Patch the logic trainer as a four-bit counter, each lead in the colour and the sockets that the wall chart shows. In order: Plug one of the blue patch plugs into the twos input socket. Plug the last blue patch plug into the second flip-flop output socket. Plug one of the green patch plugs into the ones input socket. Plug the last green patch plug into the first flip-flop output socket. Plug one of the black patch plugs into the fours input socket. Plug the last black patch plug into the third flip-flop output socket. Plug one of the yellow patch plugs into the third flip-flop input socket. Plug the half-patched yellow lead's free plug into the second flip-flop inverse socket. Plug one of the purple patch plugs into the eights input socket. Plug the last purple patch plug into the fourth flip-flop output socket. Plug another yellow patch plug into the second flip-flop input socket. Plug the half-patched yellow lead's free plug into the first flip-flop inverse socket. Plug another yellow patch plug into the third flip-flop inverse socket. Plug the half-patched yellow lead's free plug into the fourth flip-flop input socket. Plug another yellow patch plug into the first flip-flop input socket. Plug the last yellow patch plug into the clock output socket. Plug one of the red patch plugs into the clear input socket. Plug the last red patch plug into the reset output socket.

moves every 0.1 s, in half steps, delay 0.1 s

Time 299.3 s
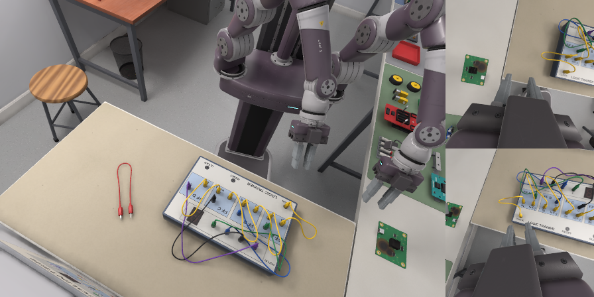C555 R576649340498580440400499502024e548556416 L623651316483591461409500541035e625556392

B498466501
L488494506500500498500 B497454501
B496446501
B495440501
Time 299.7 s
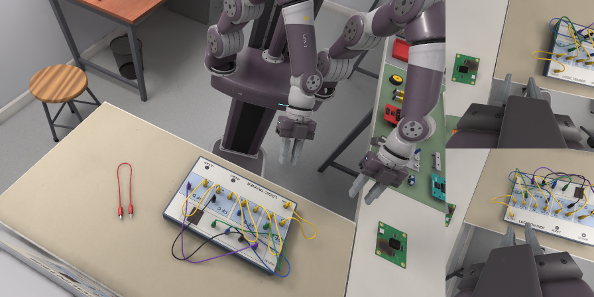C555 R564649344498580440400499502024e535555420 L611651319483591462409500541035e612556396

B495441501
B495444500
B496449500
B497459501
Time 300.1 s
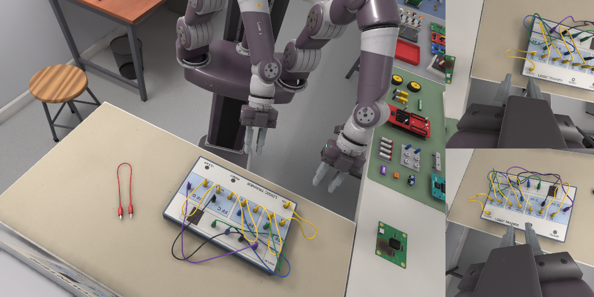C555 R539649352499580440400500502024e511556427 L586651327483591462408500540035e588556403

B498471501
B499485500
hold
hold
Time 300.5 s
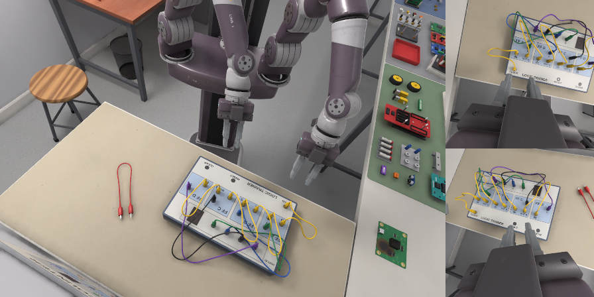C555 R525649355499580440400500501024e498556431 L572651331484591461408500540035e575556407

hold
hold
hold
R480502496500512490514
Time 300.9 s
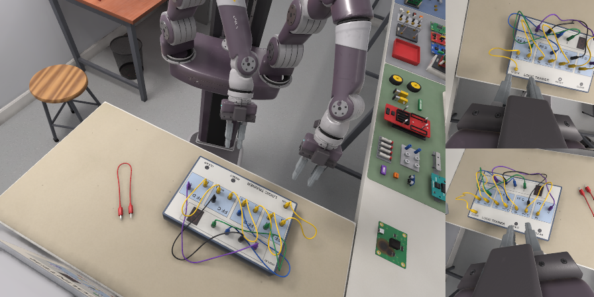C555 R527649355499580440400499501024e498556431 L575651330483591462408500540035e575556407

R464508486502528478500
R442516474506546466500
R422522466508562454500
R406524458508578446500
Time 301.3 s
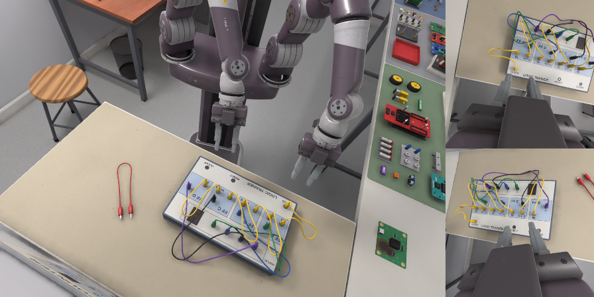C555 R521651353499581441402510515038e495556428 L574651331483591462408500540035e575556407

R398526456510586442500
R398526454510586444500
R400524454510584448500
R398524452510586450500
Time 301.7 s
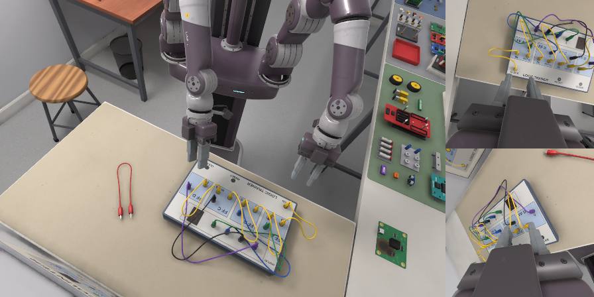C555 R499658342502586449445543571038e487559419 L574651331483591462408500540035e575556407

R396524452512590450500
R392528452512594450500
R394528454512594452500
R396528454514594454500
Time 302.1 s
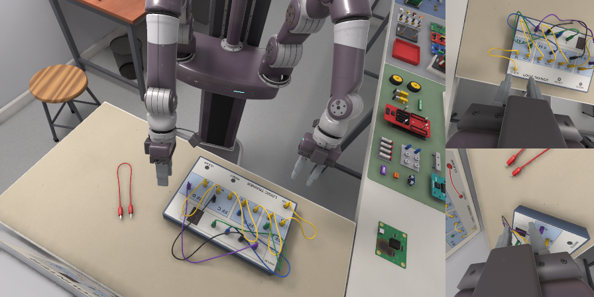C555 R477664331504590456519543588038e475566408 L574651331483591462408500540035e575556407

R398528452516594456500
R398532454516594458500
R402534454514592462500
R430546468510568474500
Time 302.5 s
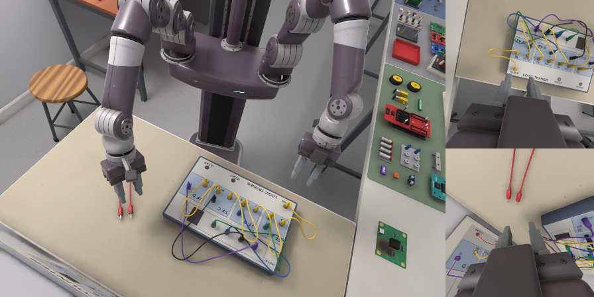C555 R454671320507593464583515554038e462579398 L574651331483591461408500540035e575556407

R460562484506540484500
R484558494502516494500
R498546500500504500500
R504526502
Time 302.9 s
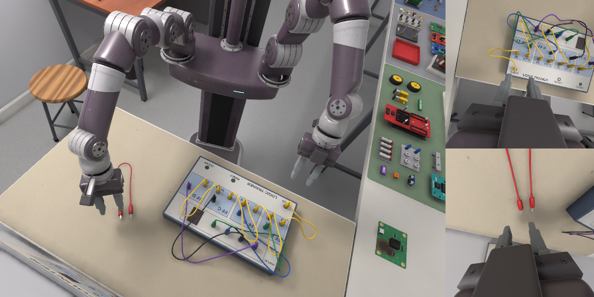C555 R443682315508594467597499523038e455593391 L574651331483591462408500540035e575556407

hold
hold
hold
hold
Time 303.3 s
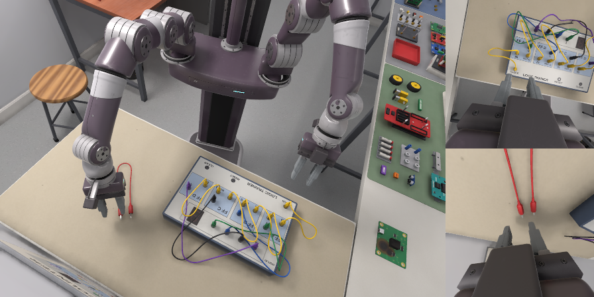C555 R444686315508594467597500523038e455595390 L574651331483591462408500540035e575556407

hold
R502498502
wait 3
R506512500500498500481
R512526496500496500500
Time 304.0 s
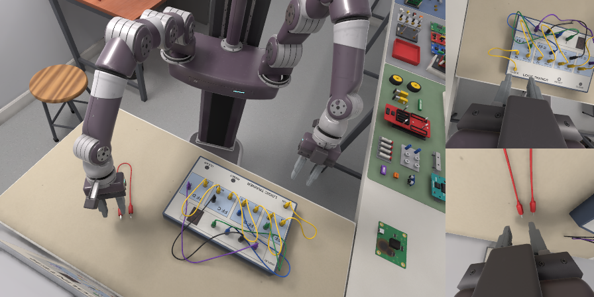C555 R444686315508594467597500523038e455595390 L574651331483591462408500540035e575556407

R514534494498494500500
R510532492498494500500
R508530494
R506524494
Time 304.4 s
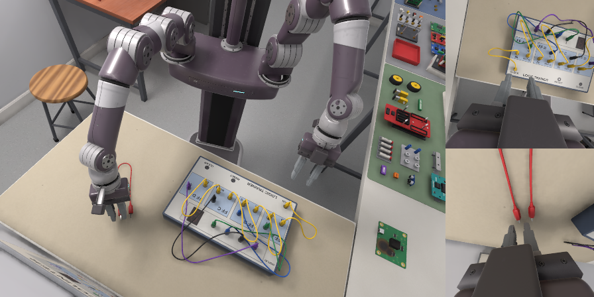C555 R446693313509594467596500527019e456601388 L574651331483591462408500540035e575556407

R504524494
R502520494
hold
R500506500
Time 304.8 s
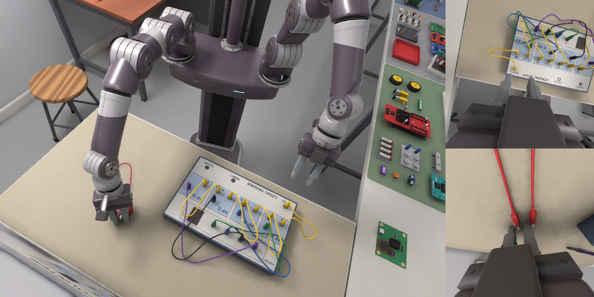C555 R447698312509594467596500527019e456606387 L574651331483591462408500540035e575556407

hold
hold
R500506500500500500481 L486500510500502500540
L468502522498506502540
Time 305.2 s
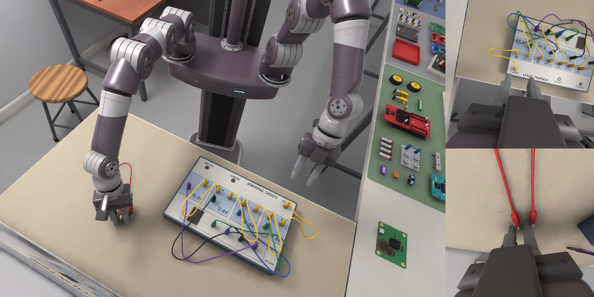C555 R447698312509594467596500527019e456606386 L574651331483591462408500540035e575556407

L448504534496510504540
R500502500 L432508546496514504516
R498488500 L418510556494516504500
R498468500 L410510560492518506500
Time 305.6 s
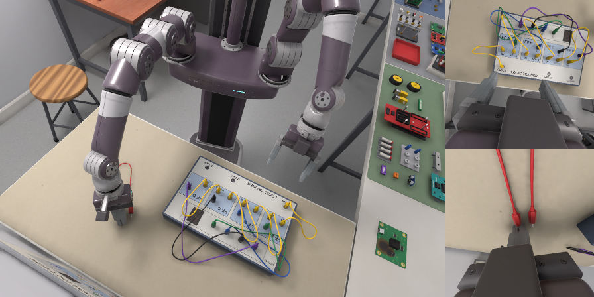C555 R447698311509594467596500527003e456606386 L561653339478589460412499548091e572554411

R500442502498496500500 L406508566492518506500
R502426504498488502500 L406508568492520506500
R502430504494470510500 L406510568492520508500
R502438504490450518500 L406512564492520508500e484512536
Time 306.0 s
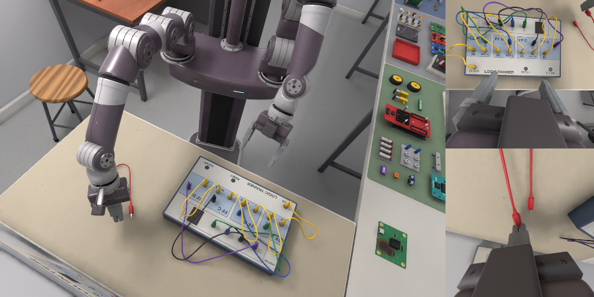C555 R447686311510594466594502533003e457599389 L541655352469586458419499559091e567554421

R502446504488428528500 L416510558492518506500
R500448504486412536500 L430508548494514504500e490512524
R502448506484404538500 L448504536496510504500
R502448506482404540500 L464504526498508504500e494502504
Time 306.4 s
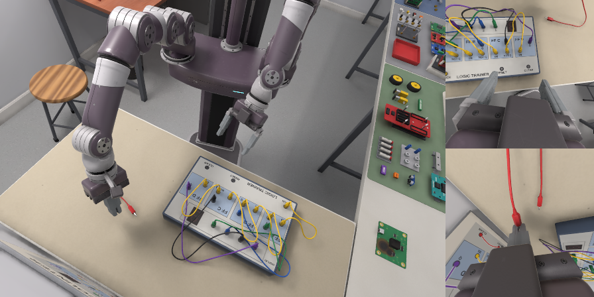C555 R447674312509592462559526577003e458590392 L524658363462582458426500567091e564557428

R502448508482404542500 L482500514
R502450508484406544500 L494500506
R502450510484408546500
R504448510482406548500
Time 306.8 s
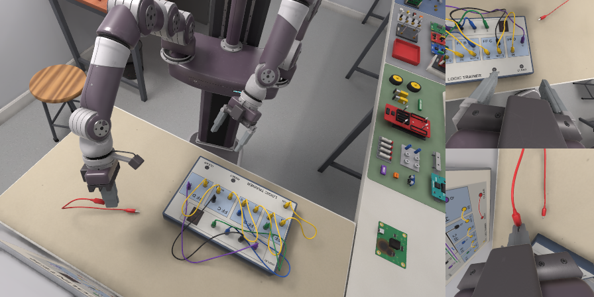C555 R448664313508589456485545588003e459581397 L520658366460581458428500569091e563557429

R504448512484408548500
R502448512484410550500
R502448512484410552500 L502498502
R502446512484414552500
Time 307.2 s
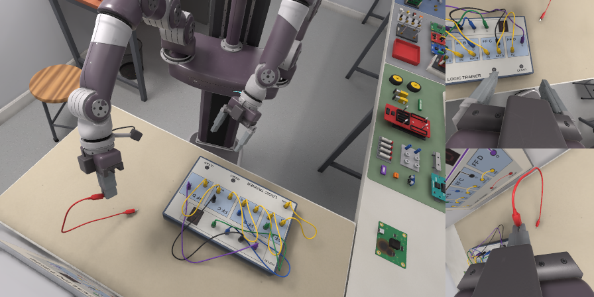C555 R448653315508586450420536548003e460573404 L520658366459581458428500569091e563557429

R504438512480428544500
R504426512474446534500
R504410512470472518500
R506396512466492504500
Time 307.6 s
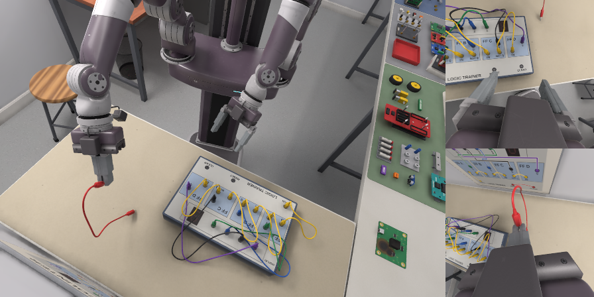C555 R449638318509579439401512501003e461565412 L520658366459581458428500569091e563557429

R508388514464504490500
R508384516464510480500
R514396520470508476500
R520412522474504478500
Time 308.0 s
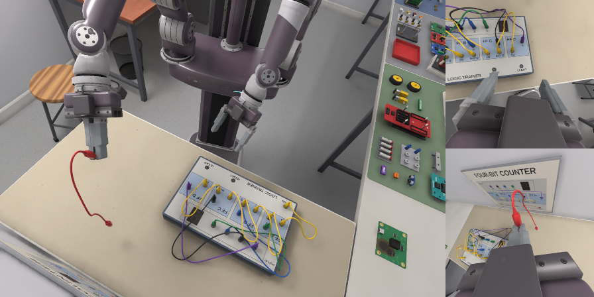C555 R451614321512559420402521500003e464556426 L520658366459581458428500569091e563557429

R524434526482500484500
R530450530488494488500
R536466534492490492500
R542474538496488494500
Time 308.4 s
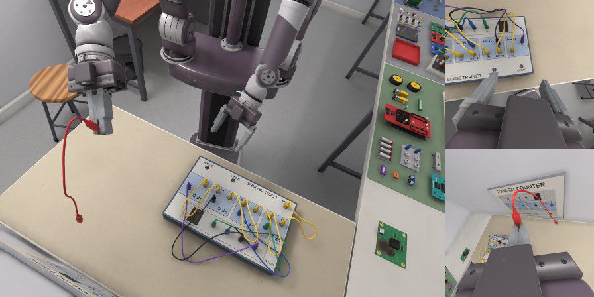C555 R456601327520547414405531496003e467551436 L520658366459581458428500569091e563557429

R550482542498484494500e514484534
R556490544500482496500e514486532
R562492546500482496500e516488534
R568494546500482496500e516492536
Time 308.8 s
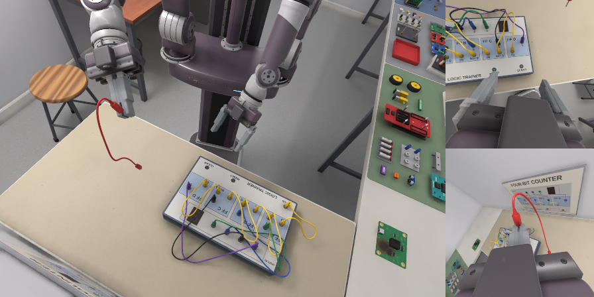C555 R467598336530545416407534485003e470548444 L520658366459581458428500569091e563557429

R572492548500480498500e516492538
R574492548500480498500e516494538
R578492550500480496500e516494540
R578492550498482496500e514496542
